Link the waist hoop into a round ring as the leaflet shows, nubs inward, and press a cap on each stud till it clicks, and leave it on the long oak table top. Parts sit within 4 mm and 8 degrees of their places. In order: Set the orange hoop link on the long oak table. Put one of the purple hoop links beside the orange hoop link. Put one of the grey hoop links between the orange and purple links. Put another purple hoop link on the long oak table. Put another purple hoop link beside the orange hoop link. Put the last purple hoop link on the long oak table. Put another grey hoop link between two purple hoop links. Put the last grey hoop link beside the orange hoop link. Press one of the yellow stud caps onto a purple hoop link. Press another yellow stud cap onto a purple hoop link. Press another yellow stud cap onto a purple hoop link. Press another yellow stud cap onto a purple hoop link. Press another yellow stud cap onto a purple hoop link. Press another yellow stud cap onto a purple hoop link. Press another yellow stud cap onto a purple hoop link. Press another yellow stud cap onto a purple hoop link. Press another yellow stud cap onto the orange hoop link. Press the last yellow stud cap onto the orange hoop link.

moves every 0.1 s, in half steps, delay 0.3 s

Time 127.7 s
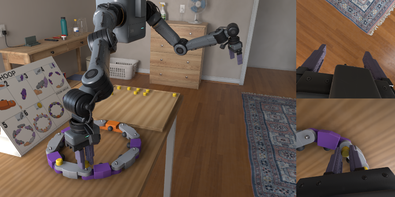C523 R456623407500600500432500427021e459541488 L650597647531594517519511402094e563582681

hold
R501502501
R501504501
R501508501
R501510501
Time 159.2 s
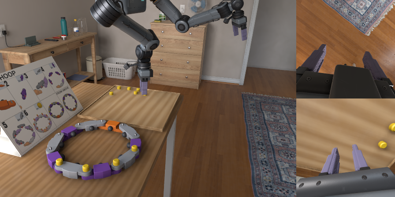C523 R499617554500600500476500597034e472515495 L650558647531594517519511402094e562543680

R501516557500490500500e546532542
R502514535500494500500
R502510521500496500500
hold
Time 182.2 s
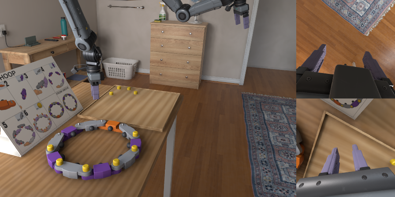C523 R441616534500600500469500595034e423484492 L650540647531594517519511402094e562525680

R523502609501526501500
R521506593500522500500
R518516573500518500500
R512522556500514500500
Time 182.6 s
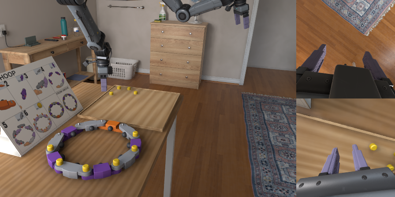C523 R447616560500600500490500600034e434502495 L650540647531594517519511402094e562525680

R509518537501508499500e522536521
R506512520501504499500
R502506507500502500500
hold
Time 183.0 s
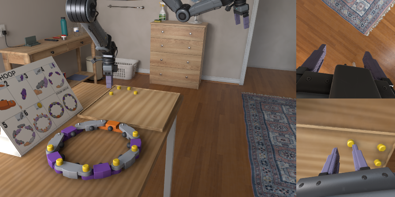C523 R451619575500600500503500600034e440514501 L650540647531594517519511402094e562525680

R500500500
hold
R500504500
R499516499
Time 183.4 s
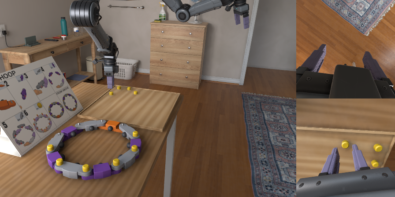C523 R451620577500600500505500600034e440515502 L650540647531594517519511402094e562525680

R500530497
R501538499
R501538501
R500530500
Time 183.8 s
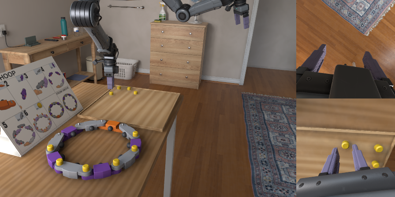C523 R451623576500600500505500600034e441517503 L650540647531594517519511402094e562525680

R500518500
R500508500
R500502500
hold
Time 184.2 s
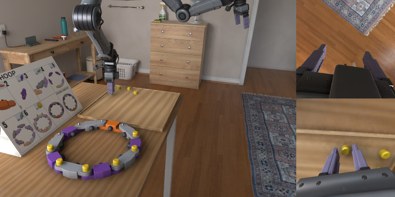C523 R452630576500600500505500600034e442520506 L650540647531594517519511402094e562525680

R500500500500500500466
hold
hold
hold
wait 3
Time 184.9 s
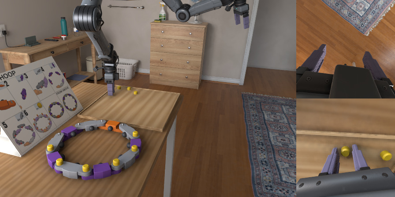C523 R452631577500600500505500600032e442520506 L650540647531594517519511402094e562525680

hold
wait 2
R501484499
R501466499e500482486
R499452499e495476482
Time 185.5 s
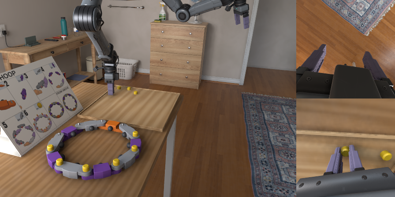C523 R452631577500600500505500600020e442520506 L650540647531594517519511402094e562525680

R499448496e488472480
R494456477e483462475
R491470452
R485480424
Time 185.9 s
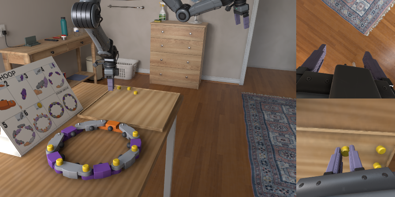C523 R452623576500600500505500600020e441517503 L650540647531594517519511402094e562525680

R479488404
R477494391
R476496384
R474498380
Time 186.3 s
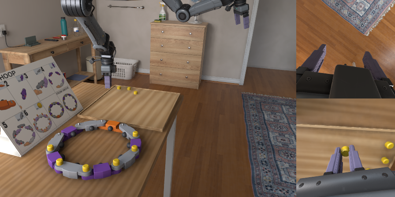C523 R449617563500600500505500600020e435505497 L650540647531594517519511402094e562525680

R475498379
R475498382
R477500380
R475500379
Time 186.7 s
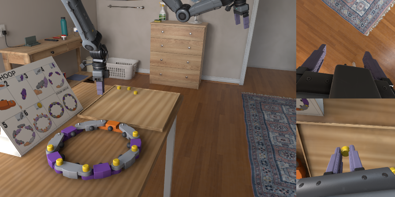C523 R443616538500600500505500600020e424487493 L650540647531594517518511402094e562525680

R475500379
R477500380
R477500383
R479506396
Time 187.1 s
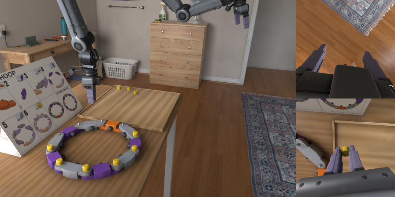C523 R438616511500600500505500600020e418475493 L650540647531594517518511402094e562525680

R480512414
R486514439
R491512458
R495516479
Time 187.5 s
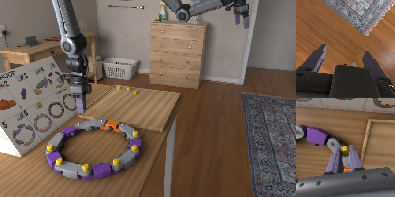C523 R432617484500600500505500600020e417473493 L650540647531594517519511402094e562525680

R500520494
R501518501
R500512500
R499506499
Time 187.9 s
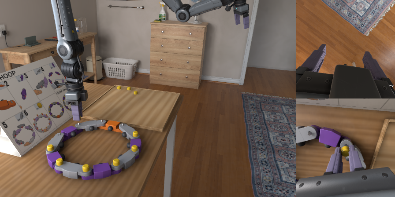C523 R431620478500600500505500600020e419476493 L650540647531594517519511402094e562525680

R499502501
hold
hold
hold
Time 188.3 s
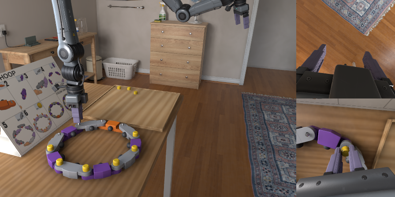C523 R431622478500600500505500600020e420479492 L650540647531594517519511402094e562525680

R500502500
hold
R500506500
R500510500
R500512500
R501510499
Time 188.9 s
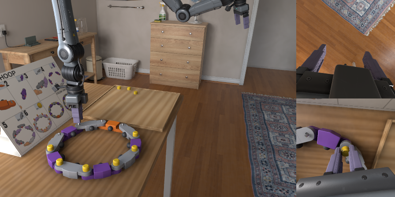C523 R431623479500600500505500600020e421479492 L650540647531594517519511402094e562525680

R501510499e514506497
R500512500e514510497
R503512500
hold
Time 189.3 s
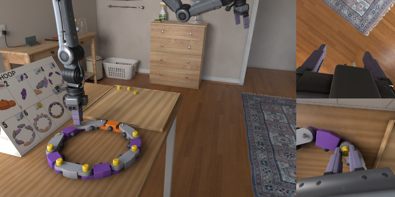C523 R431625479500600500505500600020e422481492 L650540647531594517519511402094e562525680

R500500500
hold
hold
hold
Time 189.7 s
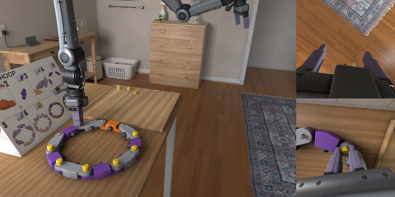C523 R431626479500600500505500600020e423482492 L650541647531594517519511402094e562525680

hold
hold
hold
R499500501500500500514
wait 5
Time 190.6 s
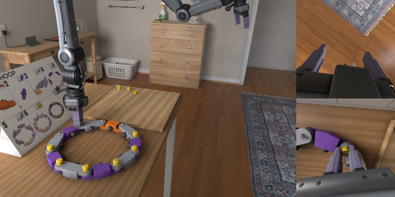C523 R431626479500600500505500600020e423482492 L650540647531594517519511402094e562525680

hold
hold
R500496500
R501478499
R501462501
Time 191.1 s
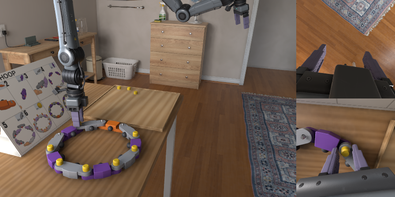C523 R431626479500600500505500600034e423482492 L650540647531594517519511402094e562525680

R505462521
R511472547
R518482570
R521490587
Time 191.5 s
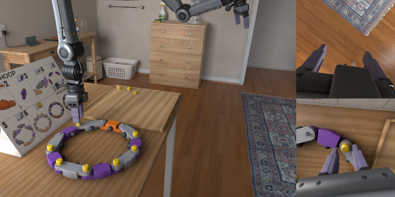C523 R431619480500600500505500600034e419476492 L650540647531594517518511402094e562525680

R524496601
R526500611
R526500614
R527500613
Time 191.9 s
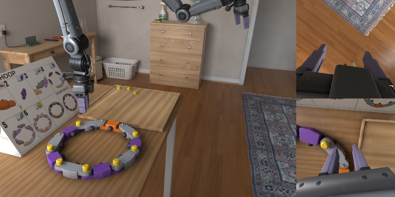C523 R436617499500600500505500600034e417473493 L650540647531594517519511402094e562525680

R526500611
R527500613
R527500613e540556499
R527502613
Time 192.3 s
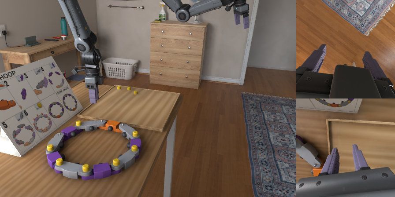C523 R441616521500600500505500600034e419477493 L650540647531594517519511402094e562525680

R527500610
R524500613
R524500613
R527500613e557586530
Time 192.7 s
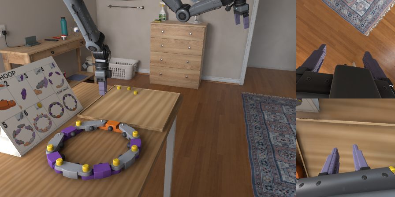C523 R447617546500600500505500600034e427489492 L650540647531594517519511402094e562525680

R527500613e557588539
R527500610e546588550
R523502603e528582558
R521504590e512572562
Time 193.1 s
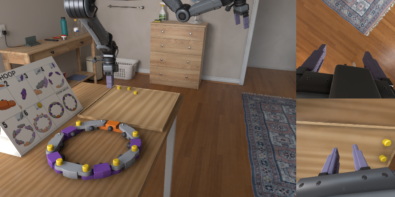C523 R454617574500600500505500600034e441512500 L650540647531594517519511402094e562525680

R517510572e502558558
R512516556e501546548
R509516537e502530532
R506510523e503518520
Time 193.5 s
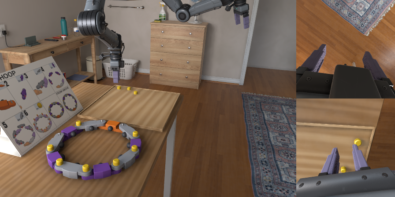C523 R458617593500600500505500600034e445525509 L650540647531594517519511402094e562525680

R502504510e502508510
Re500502503
hold
hold
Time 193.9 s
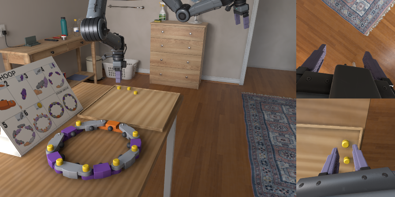C523 R460620600500600500505500600034e445532517 L650540647531594517519511402094e562525680

R501516499
R500530497
R501536499
R501536499
R500530500
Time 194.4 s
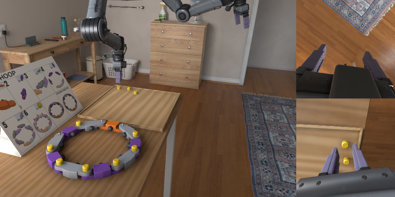C523 R460623600500600500505500600034e447533518 L650540647531594517519511402094e562525680

R500520500e511504505
R500510500e509502503
Re503500500
hold
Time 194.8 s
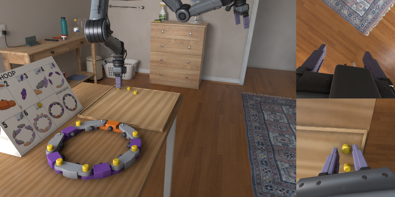C523 R460629600500600500505500600034e449534520 L650540647531594517519511402094e562525680

R500500500500500500466
R500500500
hold
hold
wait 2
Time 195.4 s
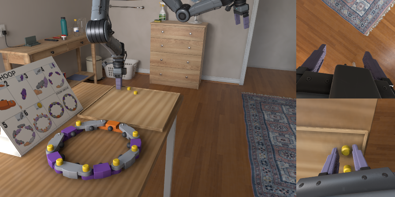C523 R460630600500600500505500600034e450535520 L650540647531594517519511402094e562525680

hold
hold
R500486500
R500468500
R499456499
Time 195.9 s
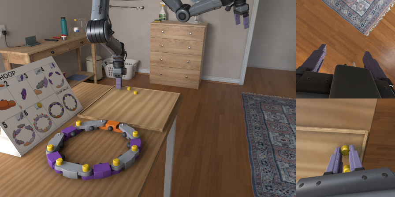C523 R460630600500600500505500600021e450535520 L650540647531594517519511402094e562525680

R499452496
R493458479500504500500
R487470456500510500500e489462459
R479482430500516500500e495444442
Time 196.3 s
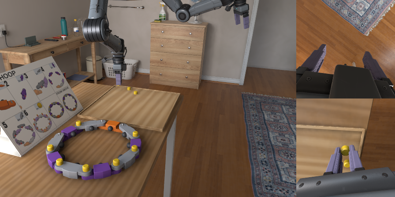C523 R460623600500600500505500600021e447533518 L650540647531594517518511402094e562525680

R476488410500520500500e489428434
R469492397500520500500e473416435
R466496389500522500500e455408443
R466498386500524500500e444406454
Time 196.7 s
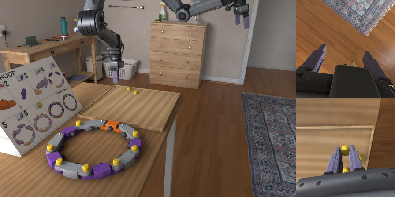C523 R457617588500600500514500599021e444525509 L650540647531594517519511402094e562525680

R467500387500524500500e441410466
R467500387500524500500e446412475
R467498387500524500500
R467498387500524500500
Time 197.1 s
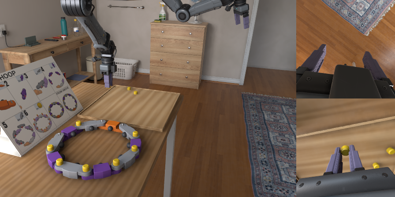C523 R449616563500600500531500595021e435505497 L650540647531594517518511402094e562525680

R466500389500524500500
R464500387500524500500
R466500386500524500500
R467500387500524500500
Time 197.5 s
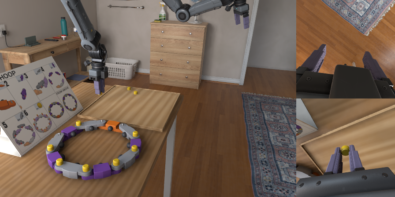C523 R442616538500600500548500588021e424486493 L650540647531594517518511402094e562525680

R467500387499522501500
R467500387499522501500
R467500387500524500500
R466500389500524500500
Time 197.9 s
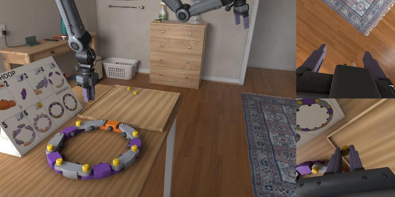C523 R434616513500600500563500577021e417475493 L650540647531594517518511402094e562525680

R466500389500524500500
R464500387500524500500
R466502389499524501500
R472506403497520500500
